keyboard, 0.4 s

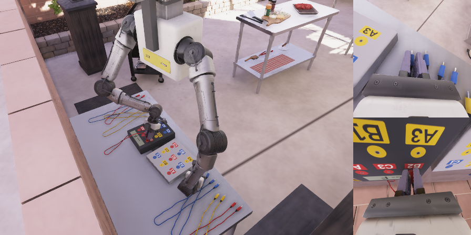R -191 1087 991, -30 88 -37, 77 -1 -64, 11. L 112 1141 759, 46 44 77, 86 0 -52, 12. Base. Camera 1163, -1 68 73, 100 2 0

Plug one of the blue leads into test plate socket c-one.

R> f3 x11 L> x12
